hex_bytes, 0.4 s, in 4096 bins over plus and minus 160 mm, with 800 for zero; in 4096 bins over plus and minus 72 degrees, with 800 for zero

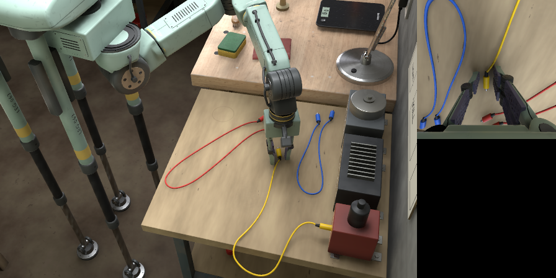R 118 950 805, 0 100 0, -100 0 -4, 28. Base. Camera 968, -6 74 68, 100 8 0

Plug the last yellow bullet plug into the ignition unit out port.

80180280B800800800D8C800800800
